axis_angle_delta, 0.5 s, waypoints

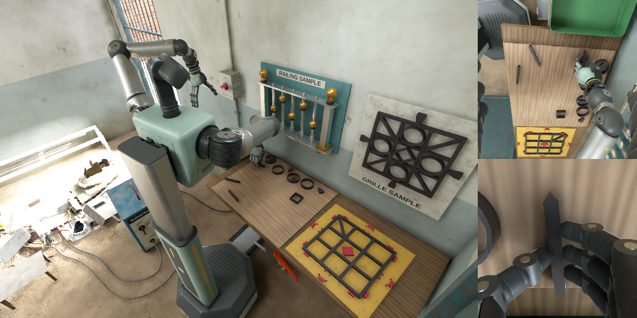R 571 -3 32, 0 0 -100, -99 13 0, 7, tips 0 -14 144, 23 11 146, 0 11 146, -23 11 146. L 445 247 488, 5 -18 -98, 98 -17 8, 126, tips 0 76 145, 23 -74 147, 0 -74 147, -23 -74 147. Base. Camera -403 -732 1058, 57 53 -63, 61 -78 -10

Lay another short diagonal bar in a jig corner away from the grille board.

right position: -1.4 -4.6 3.6; rotation: -0.08 0.05 1.00 2.4; gripper: 0.0; thumb: 0.0 1.1 -0.5; index: 0.0 -0.6 -0.2; middle: 0.0 -0.6 -0.2; ring: 0.0 -0.6 -0.2
left position: -0.1 0.0 0.0; rotation: 0.93 -0.37 0.01 0.1
base: 0.0 0.0 0.0
